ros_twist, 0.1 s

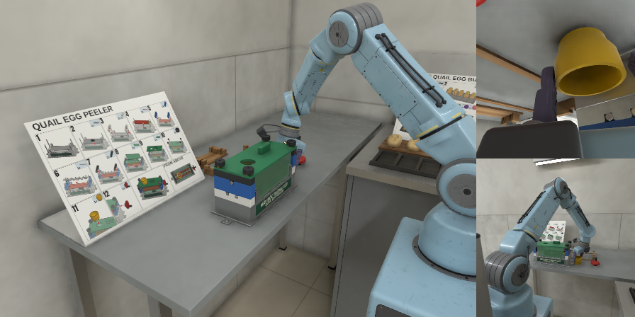R 572 -175 42, 13 21 -97, -87 50 -1, 67. Base. Camera 109 755 474, 52 -77 -38, -83 -56 0

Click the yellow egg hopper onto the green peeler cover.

twist: {linear: {x: 0.000, y: -0.001, z: 0.004}, angular: {x: 0.03, y: 0.02, z: 0.00}}
gripper: {position: 0.067}
cmd_vel: {linear: {x: 0.000, y: 0.000}, angular: {z: 0.00}}
